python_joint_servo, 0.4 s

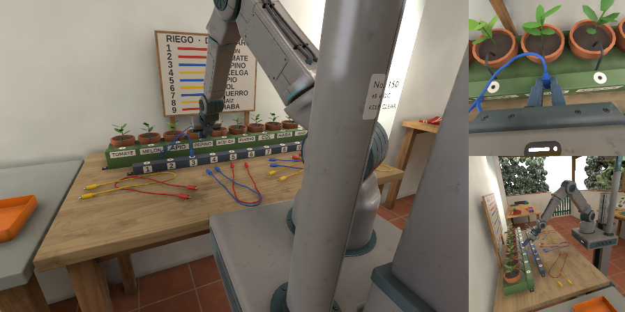R joints -26 38 -16 107 6 -9 8, 698 125 98, 71 3 -70, 5 -100 1, 13. Torso joints 507. Base. Camera -229 299 367, 88 -30 -36, -32 -95 1
arm.servo_j([-0.462, 0.669, -0.282, 1.873, 0.110, -0.157, 0.136])
arm.gripper.move(0.013)
torso.move(0.507)
base.move(0.000, 0.000, 0.000)

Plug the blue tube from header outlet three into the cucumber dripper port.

arm.servo_j([-0.463, 0.678, -0.275, 1.862, 0.112, -0.146, 0.139])
arm.gripper.move(0.000)
